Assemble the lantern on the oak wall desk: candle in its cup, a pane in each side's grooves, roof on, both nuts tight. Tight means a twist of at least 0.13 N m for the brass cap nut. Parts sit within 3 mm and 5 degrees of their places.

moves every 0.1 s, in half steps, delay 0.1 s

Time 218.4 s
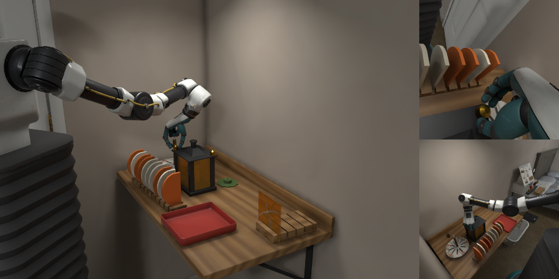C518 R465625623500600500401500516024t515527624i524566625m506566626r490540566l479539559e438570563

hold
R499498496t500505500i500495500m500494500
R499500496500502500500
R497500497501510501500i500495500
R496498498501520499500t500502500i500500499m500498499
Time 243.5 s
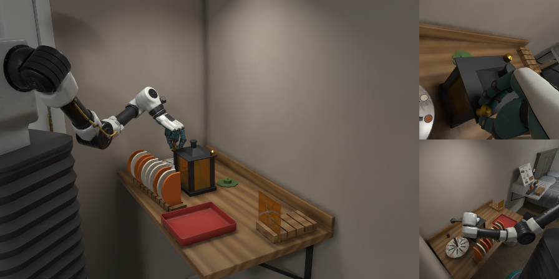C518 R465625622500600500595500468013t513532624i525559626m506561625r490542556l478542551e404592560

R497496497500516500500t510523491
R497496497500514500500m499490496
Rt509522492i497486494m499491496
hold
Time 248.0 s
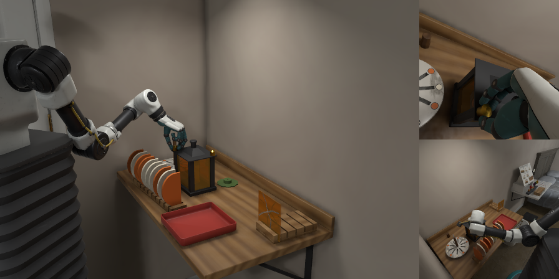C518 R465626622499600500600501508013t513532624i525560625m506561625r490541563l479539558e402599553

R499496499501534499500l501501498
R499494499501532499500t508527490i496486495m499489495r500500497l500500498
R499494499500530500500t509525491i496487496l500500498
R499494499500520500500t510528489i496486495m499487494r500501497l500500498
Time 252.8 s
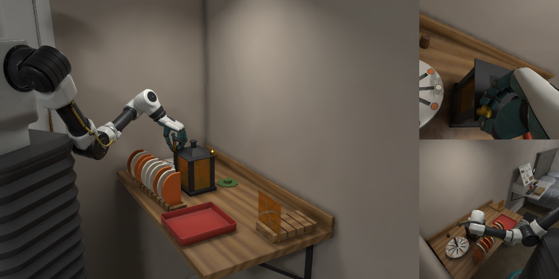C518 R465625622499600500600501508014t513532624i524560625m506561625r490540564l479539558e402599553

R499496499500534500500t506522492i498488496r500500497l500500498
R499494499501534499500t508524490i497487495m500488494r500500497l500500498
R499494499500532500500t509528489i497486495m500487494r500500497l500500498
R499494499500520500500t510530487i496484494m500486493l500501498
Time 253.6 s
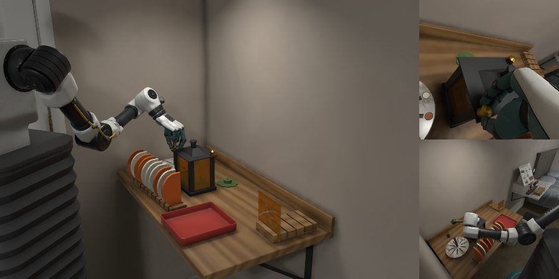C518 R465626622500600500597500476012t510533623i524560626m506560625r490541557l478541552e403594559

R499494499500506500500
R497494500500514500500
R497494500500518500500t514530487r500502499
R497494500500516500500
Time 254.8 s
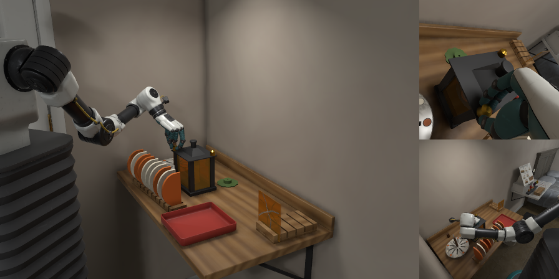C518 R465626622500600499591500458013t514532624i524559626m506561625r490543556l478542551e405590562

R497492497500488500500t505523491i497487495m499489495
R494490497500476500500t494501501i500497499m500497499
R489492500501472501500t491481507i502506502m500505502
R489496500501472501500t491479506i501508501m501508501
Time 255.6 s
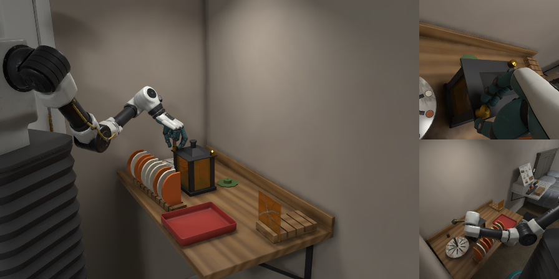C518 R465624622500600500599500485037t516520624i524571626m506573625r490542558l478540553e403595558

R499440501510506496500t501490500i499514500r500499503l501500503
R498426504520512495500r500500502l500500503
R501430507526518492500m500501500r500500502l500500502
R504442510529520489500
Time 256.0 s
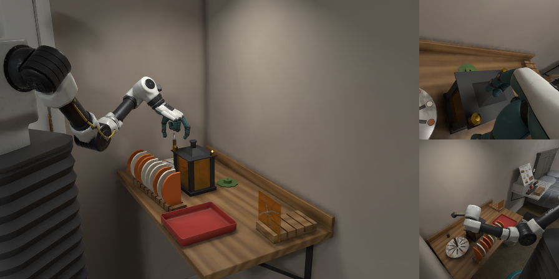C518 R466610624504599512598499478070t515504624i523589626m506589625r490541562l478540557e402594559

R505452511530522488500r500500502
R508456514530520488500r500500502l501500501
R509458521527518488500r500500502
R512458524524518488500
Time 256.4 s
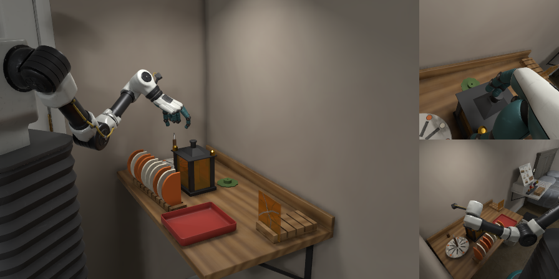C518 R469601628515594531593497464070t515504624i523589626m506589625r490541565l479539559e401593560

R511464526517514489500r500499501
R509470521512508492500r500499501
R504482513
hold
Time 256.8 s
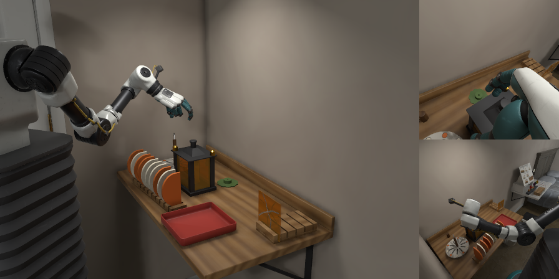C518 R471596633522590538590496457070t515504624i523589626m506589625r490540566l479540559e402590563

hold
hold
hold
hold
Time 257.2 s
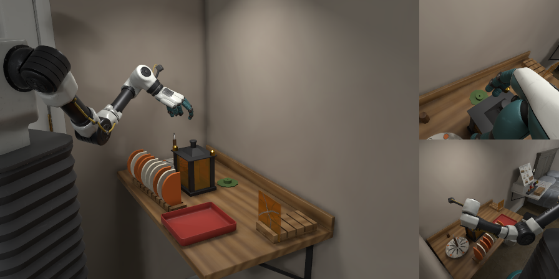C518 R471595633522590538590496457070t515504624i523589626m506589625r490540566l479540559e402590563

hold
hold
hold
hold
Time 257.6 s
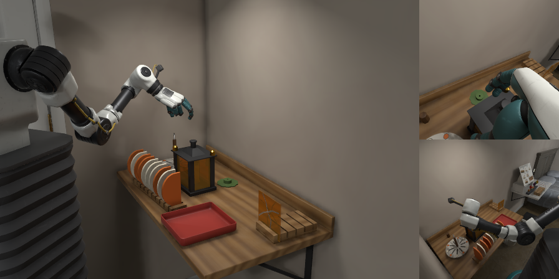C518 R471595633522590538590496457070t515504624i523589626m506589625r490540566l479540559e402590563

done
